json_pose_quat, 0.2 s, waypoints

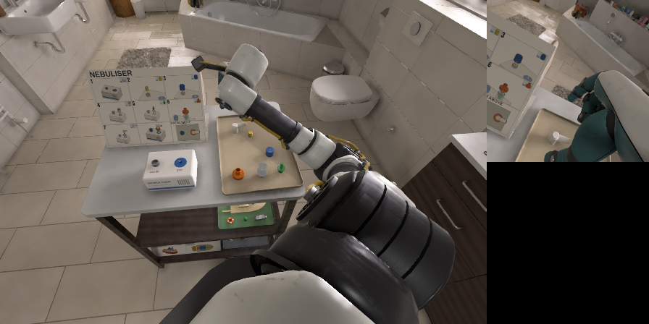R 494 -446 289, 31 5 -95, 74 -64 21, 51, tips 15 2 124, 16 91 125, 6 44 75, -10 40 66, -21 39 60. Base. Head -47 52. Camera 42 -60 700, 42 -45 -79, -73 -68 0
{"arm": {"position": [0.494, -0.446, 0.289], "rotation": [0.045, 0.892, 0.424, 0.153], "gripper": 0.051, "thumb": [0.015, 0.002, 0.124], "index": [0.016, 0.091, 0.125], "middle": [0.006, 0.044, 0.075], "ring": [-0.010, 0.040, 0.066], "little": [-0.021, 0.039, 0.060]}, "base": [0.000, 0.000, 0.000], "head": [-0.820, 0.906]}

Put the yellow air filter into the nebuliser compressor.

{"arm": {"position": [0.505, -0.479, 0.263], "rotation": [0.051, 0.842, 0.532, 0.079], "gripper": 0.034, "thumb": [0.015, 0.015, 0.124], "index": [0.016, 0.078, 0.125], "middle": [0.006, 0.043, 0.075], "ring": [-0.010, 0.040, 0.067]}}
